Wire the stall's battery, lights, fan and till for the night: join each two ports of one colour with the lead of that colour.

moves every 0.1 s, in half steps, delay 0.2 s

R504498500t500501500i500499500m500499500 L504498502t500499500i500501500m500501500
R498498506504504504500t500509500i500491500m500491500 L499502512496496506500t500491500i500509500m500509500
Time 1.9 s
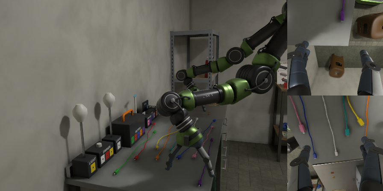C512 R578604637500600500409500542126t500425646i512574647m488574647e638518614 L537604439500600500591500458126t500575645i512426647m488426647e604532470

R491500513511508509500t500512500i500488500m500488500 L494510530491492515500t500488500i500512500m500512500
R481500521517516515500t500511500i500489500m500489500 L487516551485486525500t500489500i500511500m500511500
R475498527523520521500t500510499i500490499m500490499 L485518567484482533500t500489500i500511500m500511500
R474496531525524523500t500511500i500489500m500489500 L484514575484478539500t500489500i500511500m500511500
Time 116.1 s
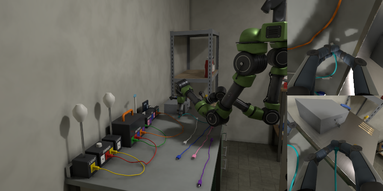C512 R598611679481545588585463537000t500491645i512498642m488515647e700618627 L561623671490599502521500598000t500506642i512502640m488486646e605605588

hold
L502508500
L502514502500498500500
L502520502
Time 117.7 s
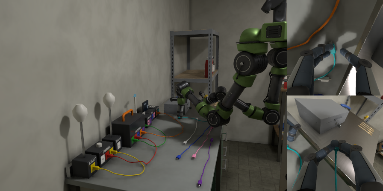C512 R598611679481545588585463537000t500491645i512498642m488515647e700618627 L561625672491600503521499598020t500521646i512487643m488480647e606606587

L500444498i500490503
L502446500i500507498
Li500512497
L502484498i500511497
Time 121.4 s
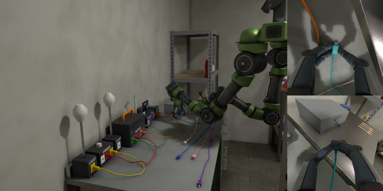C512 R598611678481545588585463537000t500491645i512498642m488515647e700618627 L558627668494600508583501556013t500515646i512486647m488484647e597601590

L504500498t500463475i500530483m500531484
L506492494500496500500
L509482489500490500500t500466477i500530483
L511466485500482500500t500467478
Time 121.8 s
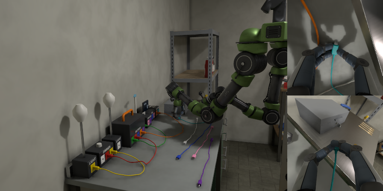C512 R598611679481545588585463537000t500491645i512498642m488515647e700618627 L558627668494600507583501556009t500512644i512487646m488485646e597601590

L513450481500476500500
L513438477500470500500
L515434475500468500500
L511450481500474500500
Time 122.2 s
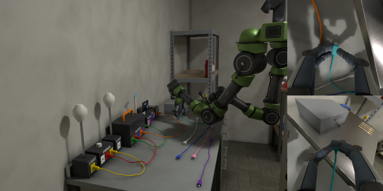C512 R598611679481545588585463537000t500491645i512498642m488515647e700618627 L559622666493600507577501564009t500512643i512487646m488485646e598602589

hold
L504486494
hold
L502496498
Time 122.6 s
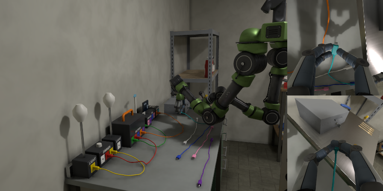C512 R598611679481545588585463537000t500491645i512498642m488515647e700618627 L561615663493600506568501573009t500512643i512487646m488485646e599602588

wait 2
Lt500467479i500531482
R502496498 L500496502502498504500
R502494500 L494488508507492512500
R502490500500498500500 L489484519511484521500
R504486502 L483480529514478529500
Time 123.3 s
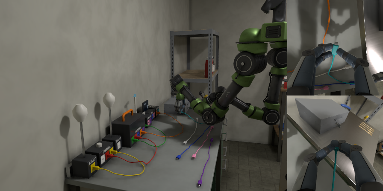C512 R598611679481545588585463537000t500491645i512498642m488515647e700618627 L561614663492600506568501574009t500512643i512487646m488485646e599602588

R504486504 L478484537516474533500
R506486506 L472488544518474535500
R506490508502500500500 L467494550518474537500
R506494508 L463498554518474537500
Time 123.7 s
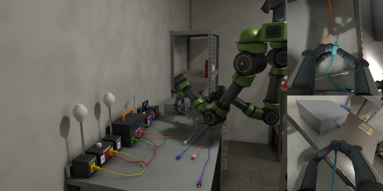C512 R598609679481545587585463538000t500491645i512498642m488515647e700618627 L558612667479597510560504580009t500512643i512487646m488485646e602604588

R506498508 L459504556518472537500
R506502508 L457510556518472537500
R506506508 L453516555518472537500
R504508506 L451520553518474537500
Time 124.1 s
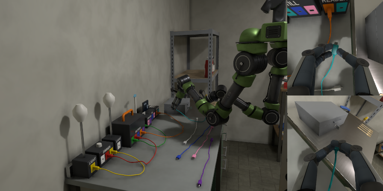C512 R599608680481544588585463538000t500491645i512498642m488515647e700618627 L552611675459590514547507588009t500512643i512487646m488485646e606604589

R504510504 L452522547516476535500
R502510502 L458522538514480531500t500468480i500532481m500531483
R502508502 L467516528511484523500
L481510515
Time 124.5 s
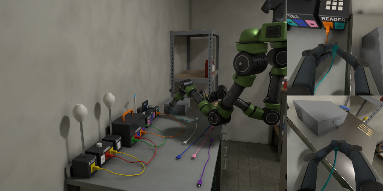C512 R599610682481544588585462537000t500491645i512498642m488515647e701618627 L543614684441579515532506595009t500512643i512487646m488485646e609605590

L492504506504496508500
hold
hold
hold
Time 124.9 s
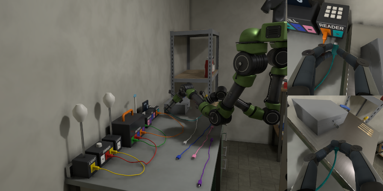C512 R599611682481544588585463537000t500491645i512498642m488515647e702618627 L539616687432572514525505597009t500512643i512487646m488485646e610605591

L494500500495500486500
L486502503489500473500
L480502505484498461500
L478502507482500455500
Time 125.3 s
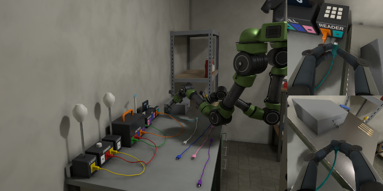C512 R599611682481544588585463537000t500491645i512498642m488515647e702618627 L539616687432572514525505597009t500512643i512487646m488485646e609605591

L478502507482500453500
L478500507481500451500
L478500505481500451500
L478502505481500451500
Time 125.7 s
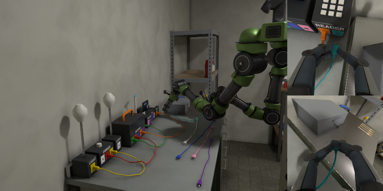C512 R599611682481544588585462537000t500491645i512498642m488515647e702618627 L536618688450586506526508596009t500512643i512487646m488485646e601597598

L478502505484498453500
L478502507484498455500
L480502507488500467500
L480502505493500480500t500468481i500532480
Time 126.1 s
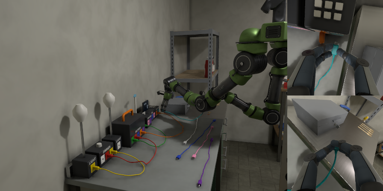C512 R599611682481544588585462537000t500491645i512498642m488515647e702618627 L533619689474597497528511595009t500512643i512487646m488485646e591585606

L484502503
L486500503
L488498503
L490498503
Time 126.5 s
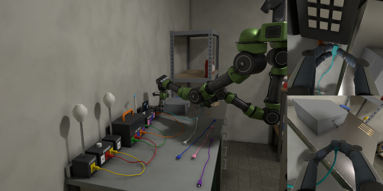C512 R599611682481544588585462537000t500491645i512498642m488515647e702618627 L530620690488599492529511595009t500512644i512487646m488486646e583575610

L492498502
L492498502
hold
hold
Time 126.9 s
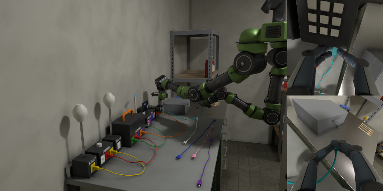C512 R599611682481544588585463537000t500491645i512498642m488515647e702618627 L528620691489599492529511595009t500513644i512487646m488486646e582573611

hold
L494500500
hold
hold
